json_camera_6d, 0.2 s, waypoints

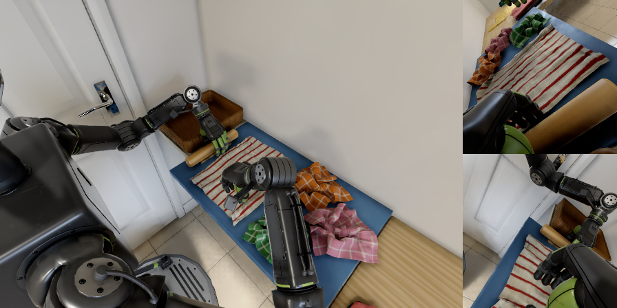R 11 114 645, 1 66 75, -64 -57 51, 35, tips 15 22 124, 21 72 125, 4 72 125, -13 72 122, -28 75 109. L -77 -24 924, 4 69 72, -66 -52 54, 62, tips 15 -8 124, 21 -85 125, 4 -85 125, -13 -86 122, -27 -88 109. Base. Camera 669, -4 -69 -72
{"right": {"position": [0.011, 0.114, 0.645], "rotation": [-0.766, 0.490, -0.417, -0.643, -0.572, 0.509], "gripper": 0.035, "thumb": [0.015, 0.022, 0.124], "index": [0.021, 0.072, 0.125], "middle": [0.004, 0.072, 0.125], "ring": [-0.013, 0.072, 0.122], "little": [-0.028, 0.075, 0.109]}, "left": {"position": [-0.077, -0.024, 0.924], "rotation": [-0.748, 0.499, -0.438, -0.662, -0.522, 0.537], "gripper": 0.062, "thumb": [0.015, -0.008, 0.124], "index": [0.021, -0.085, 0.125], "middle": [0.004, -0.085, 0.125], "ring": [-0.013, -0.086, 0.122], "little": [-0.027, -0.088, 0.109]}, "base": [0.000, 0.000, 0.000]}

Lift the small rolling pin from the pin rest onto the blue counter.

{"right": {"position": [0.011, 0.114, 0.645], "rotation": [-0.766, 0.490, -0.417, -0.643, -0.573, 0.508], "gripper": 0.035, "thumb": [0.015, 0.021, 0.124], "index": [0.021, 0.072, 0.125], "middle": [0.004, 0.072, 0.125], "ring": [-0.013, 0.073, 0.122], "little": [-0.027, 0.075, 0.109]}, "left": {"position": [-0.076, -0.022, 0.925], "rotation": [-0.748, 0.499, -0.437, -0.662, -0.522, 0.537], "gripper": 0.062, "thumb": [0.015, -0.009, 0.124], "index": [0.021, -0.085, 0.125], "middle": [0.004, -0.085, 0.125], "ring": [-0.013, -0.085, 0.122], "little": [-0.027, -0.088, 0.109]}, "base": [0.000, 0.000, 0.000]}
